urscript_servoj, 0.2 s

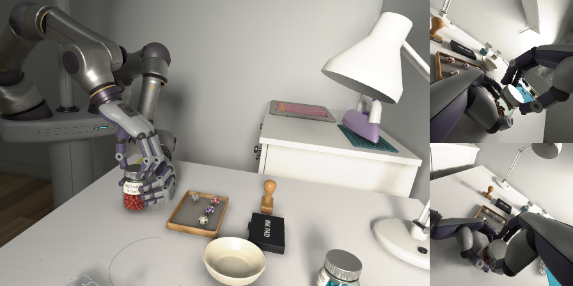R joints -17 63 53 -13 35 -11, 721 -38 102, -2 0 -100, 85 53 -1, 51, tips 17 18 137, 25 84 138, 5 86 138, -14 80 134. L joints -9 73 87 -25 -51 75, 723 -42 53, 30 -93 -20, -95 -31 2, 48, tips 17 -19 137, 25 -83 138, 6 -84 138, -15 -86 134. Camera 1306 -309 374, -73 61 -31, 62 78 9
servoj([-0.2966, 1.1073, 0.9331, -0.2252, 0.6050, -0.1953]) # right
rq_move(133) # right
set_thumb([0.017, 0.018, 0.137]) # right
set_index([0.025, 0.084, 0.138]) # right
set_middle([0.005, 0.086, 0.138]) # right
set_ring([-0.014, 0.080, 0.134]) # right
servoj([-0.1629, 1.2722, 1.5209, -0.4343, -0.8908, 1.3096]) # left
rq_move(140) # left
set_thumb([0.017, -0.019, 0.137]) # left
set_index([0.025, -0.083, 0.138]) # left
set_middle([0.006, -0.084, 0.138]) # left
set_ring([-0.015, -0.086, 0.134]) # left

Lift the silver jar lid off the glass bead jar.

servoj([-0.3225, 1.0601, 1.1445, -0.6477, 0.4716, 0.4110]) # right
rq_move(131) # right
set_thumb([0.017, 0.017, 0.137]) # right
set_ring([-0.015, 0.086, 0.134]) # right
servoj([-0.1628, 1.2736, 1.5203, -0.4330, -0.8917, 1.3105]) # left
rq_move(176) # left
set_thumb([0.017, -0.055, 0.127]) # left
set_index([0.024, -0.062, 0.133]) # left
set_middle([0.005, -0.071, 0.135]) # left
set_ring([-0.014, -0.079, 0.133]) # left
